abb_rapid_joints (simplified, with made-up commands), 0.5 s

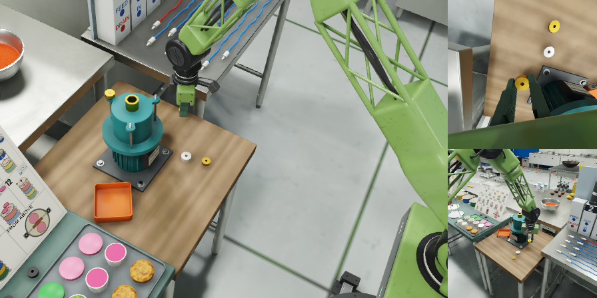R joints 11 49 104 0 28 -42, 848 -149 113, -1 0 -100, -52 85 1, 23. Torso joints 681. Base. Camera 417 723 1190, 19 -59 -78, -88 -45 12
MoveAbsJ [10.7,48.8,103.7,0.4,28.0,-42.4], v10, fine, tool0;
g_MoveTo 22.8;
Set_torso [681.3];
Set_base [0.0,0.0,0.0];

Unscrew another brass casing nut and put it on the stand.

MoveAbsJ [11.1,53.8,104.0,-0.2,22.5,-21.6], v150, fine, tool0;
g_MoveTo 0.0;
Set_base [0.0,-0.1,0.0];
